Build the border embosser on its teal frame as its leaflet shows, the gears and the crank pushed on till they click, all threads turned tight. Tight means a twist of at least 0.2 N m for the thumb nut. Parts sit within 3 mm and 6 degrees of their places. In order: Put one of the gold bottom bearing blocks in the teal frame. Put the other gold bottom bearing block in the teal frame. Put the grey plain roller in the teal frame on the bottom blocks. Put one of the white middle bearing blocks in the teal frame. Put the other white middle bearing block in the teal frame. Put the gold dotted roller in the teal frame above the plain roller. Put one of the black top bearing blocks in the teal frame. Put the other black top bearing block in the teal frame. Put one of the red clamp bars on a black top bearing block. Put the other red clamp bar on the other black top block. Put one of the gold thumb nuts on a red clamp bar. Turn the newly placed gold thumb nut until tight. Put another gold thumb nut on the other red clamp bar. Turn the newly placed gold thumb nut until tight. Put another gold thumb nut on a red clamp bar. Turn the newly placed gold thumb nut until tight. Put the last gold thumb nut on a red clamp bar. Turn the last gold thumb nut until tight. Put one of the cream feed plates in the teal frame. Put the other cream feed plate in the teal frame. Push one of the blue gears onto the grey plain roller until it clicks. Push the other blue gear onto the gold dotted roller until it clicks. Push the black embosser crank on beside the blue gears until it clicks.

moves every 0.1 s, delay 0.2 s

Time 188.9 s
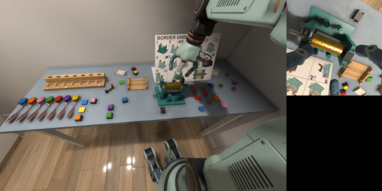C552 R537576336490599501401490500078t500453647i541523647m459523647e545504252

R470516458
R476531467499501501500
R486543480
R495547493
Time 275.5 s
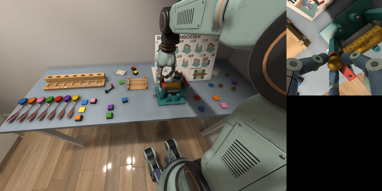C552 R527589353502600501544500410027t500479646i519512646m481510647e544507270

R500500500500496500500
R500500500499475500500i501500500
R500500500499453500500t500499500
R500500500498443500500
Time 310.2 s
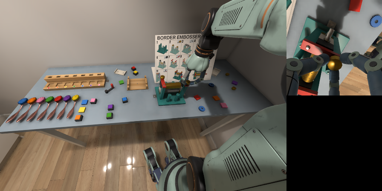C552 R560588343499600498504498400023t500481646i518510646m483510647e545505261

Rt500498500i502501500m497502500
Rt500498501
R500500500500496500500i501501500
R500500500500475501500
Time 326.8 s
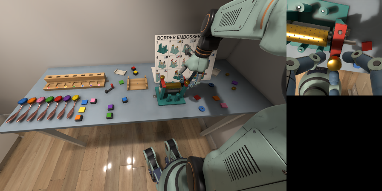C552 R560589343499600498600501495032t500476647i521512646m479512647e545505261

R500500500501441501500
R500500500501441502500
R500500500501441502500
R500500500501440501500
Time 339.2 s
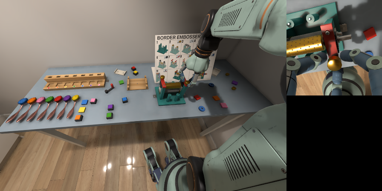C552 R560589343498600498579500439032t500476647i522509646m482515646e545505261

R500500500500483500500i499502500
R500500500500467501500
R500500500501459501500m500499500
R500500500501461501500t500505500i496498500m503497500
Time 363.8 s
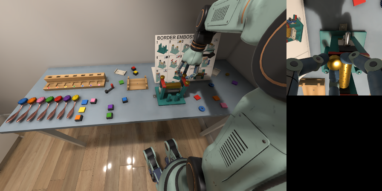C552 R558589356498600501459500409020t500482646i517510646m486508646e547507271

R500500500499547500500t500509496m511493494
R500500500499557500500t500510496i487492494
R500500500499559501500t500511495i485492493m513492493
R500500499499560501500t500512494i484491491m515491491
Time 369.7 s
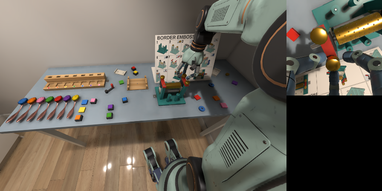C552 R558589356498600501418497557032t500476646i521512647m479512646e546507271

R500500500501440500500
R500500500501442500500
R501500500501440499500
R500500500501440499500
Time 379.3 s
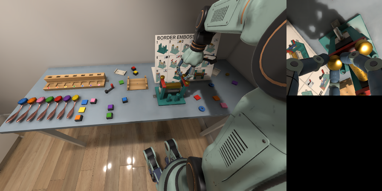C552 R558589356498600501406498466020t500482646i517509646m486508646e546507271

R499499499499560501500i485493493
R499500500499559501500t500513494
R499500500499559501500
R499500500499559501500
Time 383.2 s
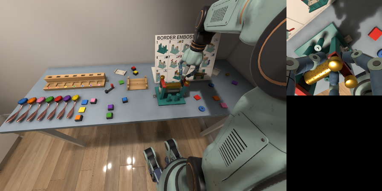C552 R558589356498600500572502430032t500476646i521512646m479512646e547507272

R500500500501446500500
R500500500501447500500t500499501
R500500500501446500500
R500500500501446500500
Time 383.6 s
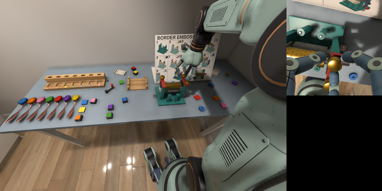C552 R558589356499600501600501495032t500476646i521512646m479512646e547507271

R500500500501446499500
R500500500501445499500
R499500500500446500500
R500500500500446500500
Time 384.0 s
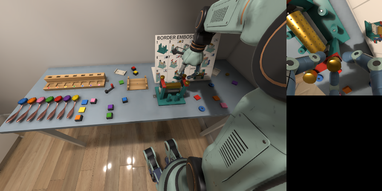C552 R558589356499600501572500569033t500475647i521512646m479512646e546507271

R500500500501446500500
R500500500501446500500
R500500500501446499500
R500500500501446499500
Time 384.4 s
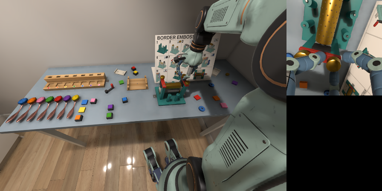C552 R558589356498600501488499599033t500475647i521512646m479512646e546507271

R500500500501446500500
R500500500501446500500
R500500500501445499500
R500500500501449499500t500506499i496498500m503498500
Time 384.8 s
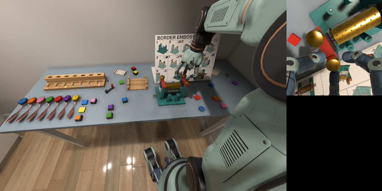C552 R558589356498600501420497560033t500475647i521512646m479512646e546507271

R500500500500468500500
Rt500505500i496498500
Rt500499500i496498500m503498500
Ri496498500m503498500
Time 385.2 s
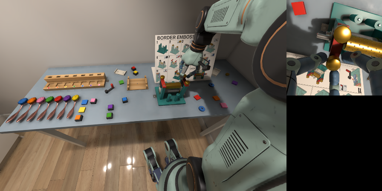C552 R558589356498600501401498515027t500479646i518510646m481511646e547507271

Ri496498500m503498501
Ri500500499m503498501
Ri500500499m504498500
Rt500503499i495497498m504498498
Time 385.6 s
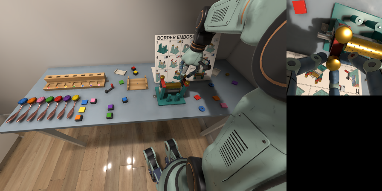C552 R558589356498600501401498516023t500478646i516509647m484509647e547507271

Rt500508497i489493495m510495494
R500500500500503500500t500509496i487492494m511494493
R501500500500522500500t500510496i485492493m513492493
R501499500500542500500t500511495i483491491m515491491
R500499500499551500500t500513494i481490489m517489490
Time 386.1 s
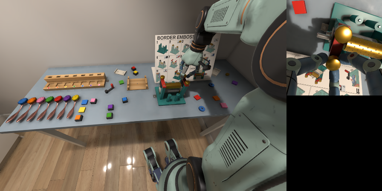C552 R558590356498600501402498522020t500480646i515508646m486509646e547507271

R500499500499554500500t500514493i479488487m519488488
R500499500499554500500t500516492i477487485m521487486
R500499499500553501500t500517492i476487484m522487485
R500499499500553501500
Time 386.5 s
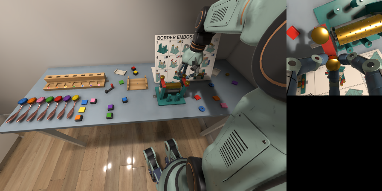C552 R558590356499600501445498583019t500480645i514508646m486508646e546507271

R499499499499553500500
R499499499499554500500
R499499499499554501500
R499499499499553501500
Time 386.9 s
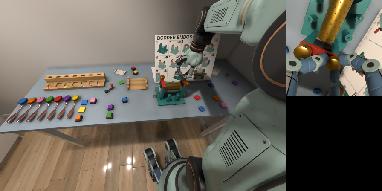C552 R558590356499600501521499598019t500481645i514508646m486509646e546507271

R498499499499553501500
R498499500499553501500
R498499500499553501500
R498499500500554500500
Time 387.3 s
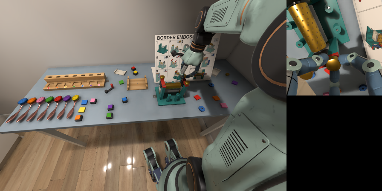C552 R559590356499600500590501544019t500481645i514509646m486509646e546507271

R497499500500554500500
R497499501499553501500m521485485
R498499501499549501500
R498499501500532501500i473490483m519480485
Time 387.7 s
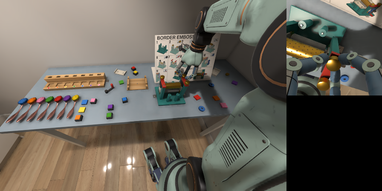C552 R559590356499600501597501476019t500482645i515507646m488512646e546507271

R498499500i472493483m517477485
R498499500500502500500t500514493i472494484m515475485
Ri472495484m514474486
hold
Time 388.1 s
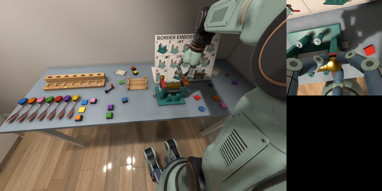C552 R559590356498600501581502441018t500482645i515504646m490515646e546507271

Rt500511494i479494488m514481489
Rt500504498i492499497m504494497
Rt500499500i501501500m499501500
Rt500497500i503502500m497501500
Rt500495500i503502500m496501500
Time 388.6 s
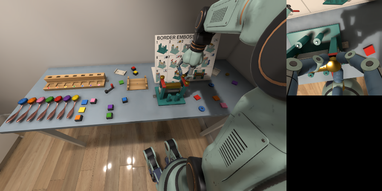C552 R559590356499600500581501441021t500482645i516504646m489516646e546507271

Rt500496500
Rt500500501
Rt500502500
R500500500500497500500t500502500
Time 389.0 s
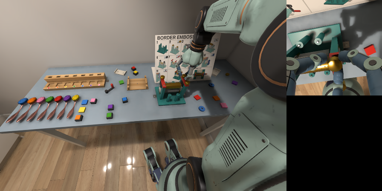C552 R558589356499600500581501441028t500477645i519506646m485517646e547507271

R500500500500482500500
R500500500500467500500
R500500500501460500500t500498500i502504500m496498500
R500500500501461500500t500502501i494502500m500491500
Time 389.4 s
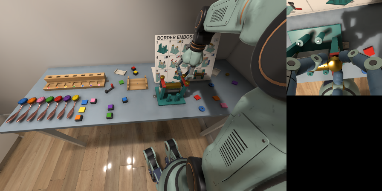C552 R558589356499600500593501463027t500479645i519506646m485517646e547507271

R500500500500476500500
Ri495500500m501495500
R500501500500499500500t500504500i500501500m498499500
Rt500504500
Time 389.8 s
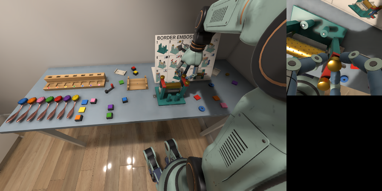C552 R558589356499600500600501500023t500481646i516509647m483511647e547507271

Rt500501500i498499499m502498499
R500500500t500510495i483490491m517490492
Rt500521487i470482479m530483480
R500500500500501500500t500529481i463479469m536479471
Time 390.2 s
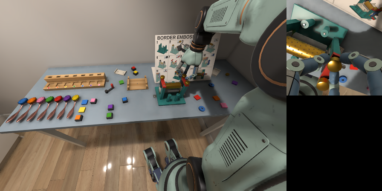C552 R558589356499600501600501500022t500482647i516509647m482511647e547507271

R500499500500506500500t500528482
R500499500500511500500t500527482i465480470
R500499500500512500500i465481470
R500499500500511500500i464482470
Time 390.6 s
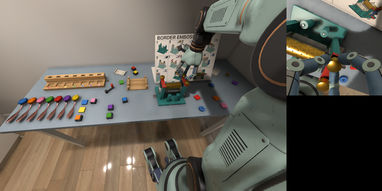C552 R558590356499600500600501494018t500484645i515507646m484510646e547507271

R500499500500511500500
R500499500500510500500
R500499500500509500500i462485470m531477472
R500499501500510500500
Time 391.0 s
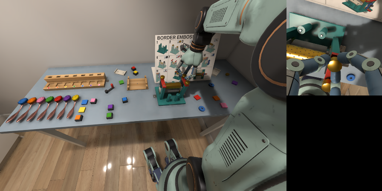C552 R558590356499600500597501477018t500484645i516505646m487512645e547507271

R500499501500509500500
R500499501500508501500i461487471m530475473
R500499501500507501500
R500499501500507500500t501526483i460488470m529474472
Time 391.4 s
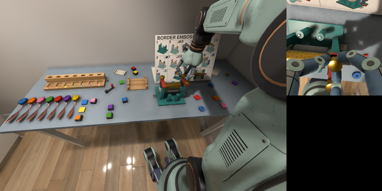C552 R558590356499600500594501465018t500485645i517504646m487512645e547507271

R500499501500507500500
R500499500500508500500t501526483m529473472
R500499500500508500500
R500499500500507500500t501526483i459489469m528471472
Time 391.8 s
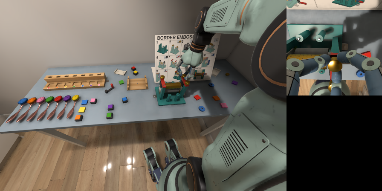C552 R558590356498600501589502454018t500485645i516504646m487513645e546507271

R500499500500507500500
R500499500500507500500t501526483i459491469m527470472
R500499500500506500500
R500499500500506500500t501526483i459492469m527469471
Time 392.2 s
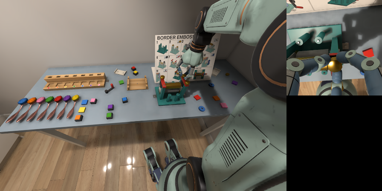C552 R558590356499600501584502446017t500485645i516503645m487513645e546507271

Rt501526483m527468471
Rt501526483i458493469
Rt501526483m527467471
Rt502526483i458494469m526467471
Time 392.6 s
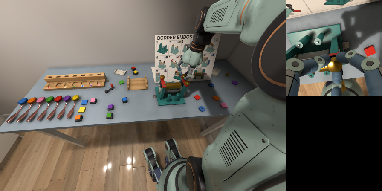C552 R558590356499600501581502442017t500485645i516504645m487513645e546507271

Rt502526483
Rt502526483m526466470
R499499499500504501500t502526483i458494469
R499499499499510501500t502526483i458495469
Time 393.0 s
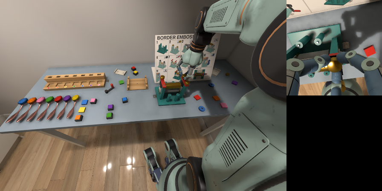C552 R558590356499600501581501442017t500485645i515504645m486513646e546507271

R499499499499511500500t502526483m527466470
Rt502526483i457495469
Rt502526483i457496469m526465469
Rt502526483
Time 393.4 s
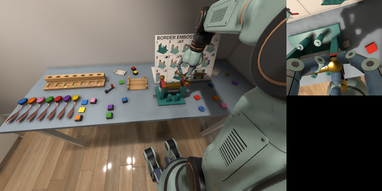C552 R558590356498600500575501434017t500485645i515504645m486513646e547508271

Rt502526483m526465469
Rt501514493i474494485m519486488
Rt500496502i502497500m498521509
Rt500492503i508497501m494524510
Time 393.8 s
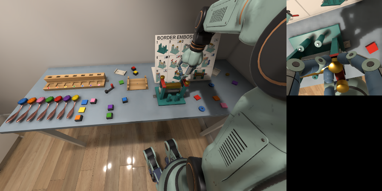C552 R559590357499600501575502434011t500490642i510509645m490486636e547508271

Rt500491502i507500500m492524508
Rt500488501i509504499m487526507
Rt500489501i507507499m486525505
Rt500492501i507508500
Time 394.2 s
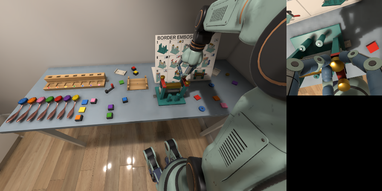C552 R558589356498600500574501433025t500480645i521507646m481508645e547507271

Rt500496501i503505501m496502501
R501495500t500498501i500502501
R502485499500498500500m499498501
R506479501501491500500m500498500
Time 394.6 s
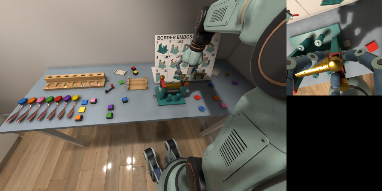C552 R558589356498600500574501433043t500472646i527515646m474517647e547507271

R513480503501481500500m501498500
R520486506500471500500
R525492507500464499500
R527496507500461499500
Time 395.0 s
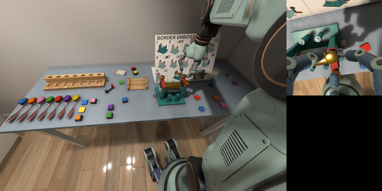C552 R562581357498600501587502450043t500471647i526515647m474515647e547508272

R528498507500459499500
R528500507500459499500
R529500507501458499500
R528500507501459500500
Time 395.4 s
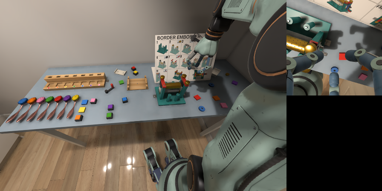C552 R574579360499600500600501507042t500471647i526515647m474515647e550509277

R528500508500459500500
R527501508500460499500
R528500507501459499500
R528500507501459499500
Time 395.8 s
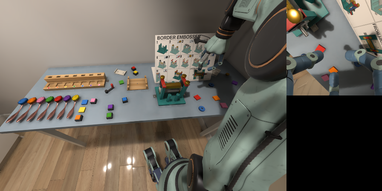C552 R587579363499600500577501564042t500471647i526515647m474515647e555512283

R529500507500459499500
R528500507500459499500
R528500507500458499500
R528500508500459499500
